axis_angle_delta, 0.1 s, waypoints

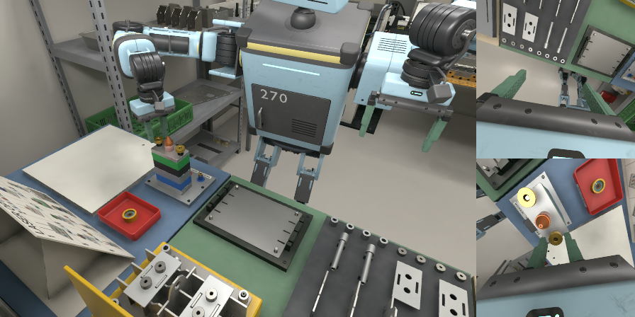R 401 -311 182, 0 0 -100, 91 -41 0, 34. L 371 290 342, 0 0 -100, 0 -100 0, 110. Base. Camera 950 191 648, -73 -31 -61, -42 91 3

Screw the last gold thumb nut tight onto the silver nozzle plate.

right position: 0.0 0.0 3.0; rotation: -0.02 0.19 0.98 0.5; gripper: 7.4
left position: 0.0 0.0 0.0; rotation: 0.62 0.76 0.21 0.2
base: 0.0 0.0 0.0
